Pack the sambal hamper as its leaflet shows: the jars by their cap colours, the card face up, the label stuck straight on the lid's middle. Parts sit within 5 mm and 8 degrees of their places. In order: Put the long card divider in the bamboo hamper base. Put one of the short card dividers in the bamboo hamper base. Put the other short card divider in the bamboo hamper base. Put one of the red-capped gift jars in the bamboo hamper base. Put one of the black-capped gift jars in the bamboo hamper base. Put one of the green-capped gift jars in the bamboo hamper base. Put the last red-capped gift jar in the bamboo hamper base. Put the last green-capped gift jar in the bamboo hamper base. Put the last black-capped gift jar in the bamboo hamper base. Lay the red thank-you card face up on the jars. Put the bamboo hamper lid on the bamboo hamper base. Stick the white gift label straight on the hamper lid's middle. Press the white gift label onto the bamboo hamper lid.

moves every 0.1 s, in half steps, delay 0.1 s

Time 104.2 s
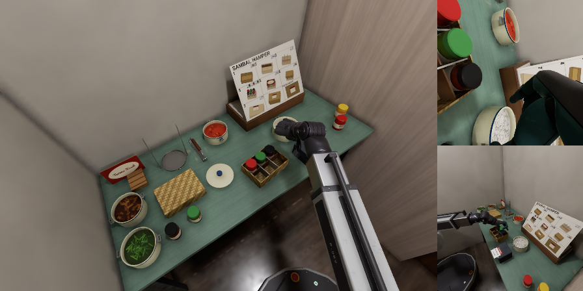C551 R555678404534585541422501562040t515507622i515588622m507536586r492532578l482532570e560637343

R597494549501510498500
R597494549501510498500
R597496549500510500500
R597496549500510500500
R597496549501510498500
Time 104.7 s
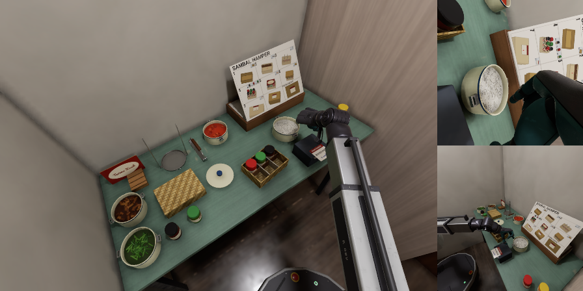C551 R584677417537585538428501569040t515507622i515588622m507536586r492532578l482532570e584635357

R597494549501510498500
R595496550501510498500
R594496549501510498500
R595498547501510498500
R597500549501510498500
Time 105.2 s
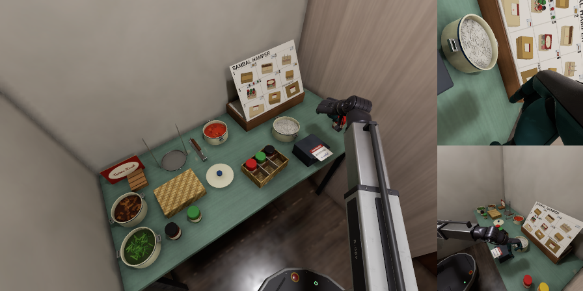C551 R607676428540585535434501575040t515507622i515588622m507536586r492532578l482532570e600635367

R597504549501510498500
R589510545503510500500
R580518541503508500500
R558526530501508498500
R539532521501508498500
